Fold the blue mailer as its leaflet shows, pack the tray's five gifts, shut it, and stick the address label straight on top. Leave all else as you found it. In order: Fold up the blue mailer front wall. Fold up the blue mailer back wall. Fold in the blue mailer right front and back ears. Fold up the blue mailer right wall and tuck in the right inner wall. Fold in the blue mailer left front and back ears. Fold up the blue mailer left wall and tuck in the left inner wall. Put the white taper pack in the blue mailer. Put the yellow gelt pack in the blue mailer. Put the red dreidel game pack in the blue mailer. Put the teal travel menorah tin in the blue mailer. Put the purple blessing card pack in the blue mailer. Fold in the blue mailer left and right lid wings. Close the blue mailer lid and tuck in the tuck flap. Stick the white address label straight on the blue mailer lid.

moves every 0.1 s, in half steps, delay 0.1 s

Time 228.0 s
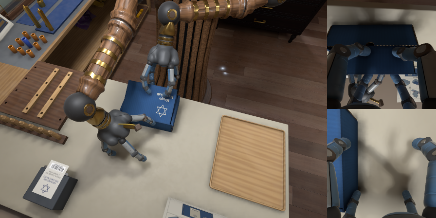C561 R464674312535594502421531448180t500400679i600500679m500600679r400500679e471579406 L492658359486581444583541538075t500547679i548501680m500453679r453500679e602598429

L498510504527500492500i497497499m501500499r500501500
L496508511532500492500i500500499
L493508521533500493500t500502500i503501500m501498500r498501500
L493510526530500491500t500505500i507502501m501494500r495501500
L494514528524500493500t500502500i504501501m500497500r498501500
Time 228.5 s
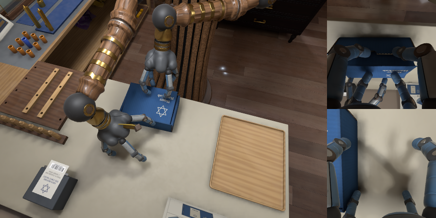C561 R464674312535594502421531448180t500400679i600500679m500600679r400500679e471579406 L491662363491594467585524547076t500548679i547499678m500452679r451500679e593600430

L496518523519500494500t500506500i508501501m500492500r493501500
L497518519515500497500t500502500i503500500m500496500r497501499
L497514514513500498500t500506500i506500500m500494500r494501499
L497510510508500498500m500497500r496501499
Lr496500500
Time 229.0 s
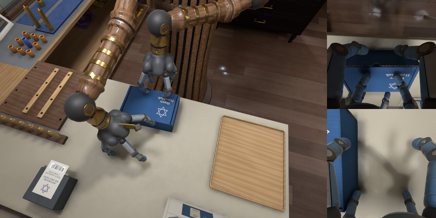C561 R464674312535594502421531448180t500400679i600500679m500600679r400500679e471580406 L490666368495598482586513550091t500555679i555500679m500445679r443501678e586601430

Lr499500500
Lr502499501
hold
Lm501499501
Lm500499500
R501494503t500503500i498500500m500499500r503500500 L499498502t500497500i497500500m500502500r503499500
R502456501i497500501m500497501r504500501 L504470500t500498499i497500499r503500499
R504414500t500510501i486500502m500487502r514500502 L509438500t500494498i492500498m500508498r508500498
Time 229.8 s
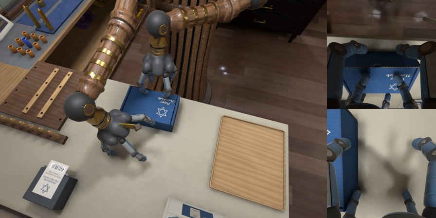C561 R464673312535593502421531448178t500401679i599500679m500599679r402500679e471580406 L490666369496598483586512550093t500556679i556500679m500443679r443500679e585601430

R504398500t500517502i474500503m500474503r526500503 L513440500t500491498i486500497m500514497r513500497
R503404499t500501499i499500499m500500499r502500499 L514460499t500496500i497500500m500503500r503500500
R500422496t500501499i501500498m500502498r499500498 L514478496t500498501i498500501m500502501r502500501
R498444495t500496498i504500497m500504497r495500497 L514486496t500498502i499500502m500501502r501500502
R496470495t500506499i499500499m500498498r502500499 L514490496498502499500t500497501e508498493
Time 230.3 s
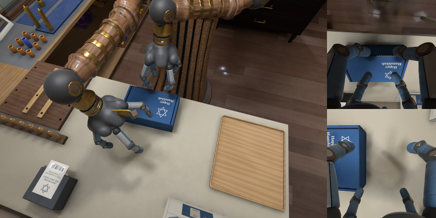C561 R465649311535594501420530448161t500409679i589500680m500590680r413500679e476580408 L494654368496598483586512550079t500549678i548500678m500451678r451500678e586601431

R493490496i495500500m500496500r505500500 L514490496498504499500t500496500i496500500m500504500r504500500
R489498494499500502500t500508500i495500500m500495500r506500500 L513490498500506500500t500498500i498500500m500501500r502500500
R486498492496500503500t500507500i493500500m500493500r508500500 L514490496501506498500t500495498i493500498m500506498r507500498
R481496492495502504500t500509500i490500500m500489500r505500500 L514492496501506498500t500496500i496500500m500504500r504500500
R477498492494502506500t500508500i494500500m500489500r507500500 L514492496500508500500t500498499i497500499m500503499r503500499
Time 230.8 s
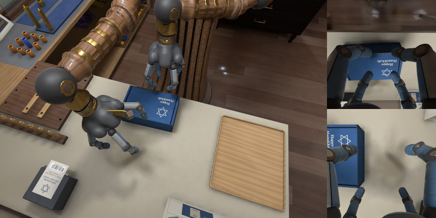C561 R462647308534594500420529448143t500419679i581500679m500582679r421500679e475579406 L498652366496598483588512546068t500544678i542500678m500456678r457500678e589600430

R471498491494502506500t500507500i491500500m500489500 L515492494500510500500t500495499i493500498m500507498r506500498
R465498490493502508500t500506500m500494500r507500500 L515492494501510498500t500498501i497500501m500502501r503500501
R461500488491502509500t500506500i489500500m500495500r510500500 L515492493501510498500t500497501m500502501
R459500487490504510500t500508500i489500500m500493500r512500500 L515494493499512497500t500498501i499500502m500501502r501500502
R453500486490504510500t500511500i488500500m500488500r512500500 L515494493499512497500t500496500i498500500m500504500r504500500
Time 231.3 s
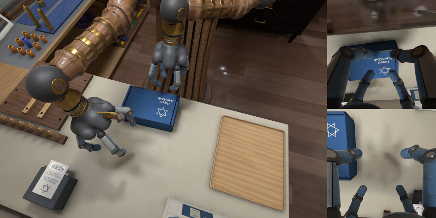C561 R453647304527596493417520448120t500430679i569500679m500570679r431500679e473579406 L502650364495599484592511537059t500539679i538500679m500461679r461500679e592600430

R449500486489504512500t500512500i489500500m500488500r511500500 L515492493501514498500t500497499i494500498m500505499r505500498
R445502484488504514500t500512500i489500500m500488500r511500500e494500499 L515494490501516498500t500499500i498500500m500501500r502500500
R442502482486504513500t500511500i494500500m500494500r506500500 L515494490501516498500t500499500i498500500m500501500r501500500
R439502483485504515500t500511500i491500500m500492500r508500500 L515494493501518498500t500496499i495500498m500506498r506500498
R433504481484506516500t500506500i493500500m500493500r506500500 L516496491499518497500t500497500i497500500m500503500r503500500
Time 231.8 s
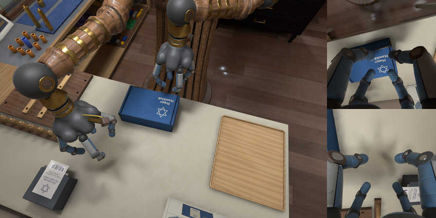C561 R437648299516597482414504449088t500447679i554500679m500555679r445500679e470580406 L506648361494599486597509523053t500536679i534500679m500464678r464500679e594600430

R431504481484506516500t500508500i489500500m500489500r511500500 L515496490499520497500t500496501m500504501r504500501
R427504479483506518500t500506500i488500500m500488500r512500500 L516494488501522498500t500501501i501500501m500499501r499500501
R424504477483506518500t500511500i488500500m500487500r512500500 L516494488502522496500t500496499i494500498m500506498r506500498e500498491
R421506477482506520500t500512500i488500500m500487500r512500500 L516496488502522496500t500496500i497500500m500504500r503500500e501500489
R416506475481506519500t500512500i487500500m500487500r512500500 L517498486502524496500t500496499i497500499m500504499r504500499
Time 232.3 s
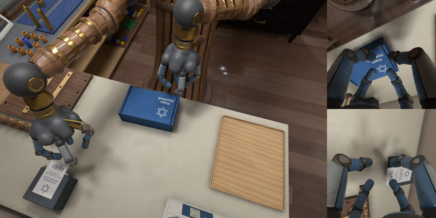C561 R416649292499595468412483455060t500460679i539500679m500540679r460500679e465581407 L511647357494599488600506503043t500532678i529500678m500470678r470500678e596599428

R419508477481506519500t500503500i496500499m500496499r503500499 L518498487502526496500t500500501i502500501m500498501r498500501
R446504486486504513500t500509496i485500494m500485494r514500494 L517496486499528497500t500499500i501500500m499500500r500500501
R482500499494502506500t500503500i497500500m500496500r504500500 L517496486499528497500t500496498i495500498m500505498r505500498
R501498503i498500501r502500501 L518496487502528496500t500497500i498500501m500503501r503500501
R504498502t500500502r499500503 L519498485502530496500t500498499i497500499m500503499r503500498
